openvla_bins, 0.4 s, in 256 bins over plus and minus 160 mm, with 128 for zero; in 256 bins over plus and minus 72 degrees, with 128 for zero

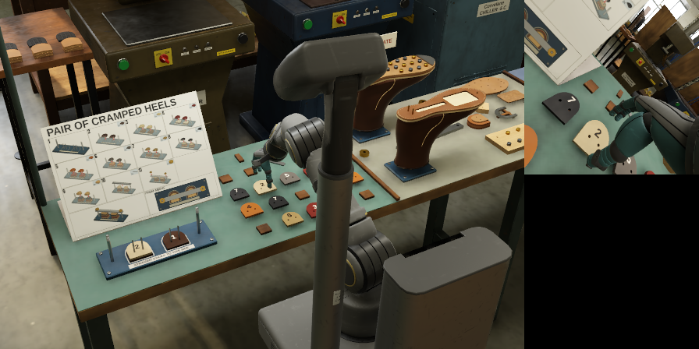R 2 6 1846, 2 81 58, -44 -52 73, 68, tips 13 -1 105, 18 80 106, 3 80 105. Base. Camera 1133, -2 -81 -59

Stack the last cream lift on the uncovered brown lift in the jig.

128 129 128 128 128 128 218 128 128 128 128 128 128 128 128 128 128 128 128
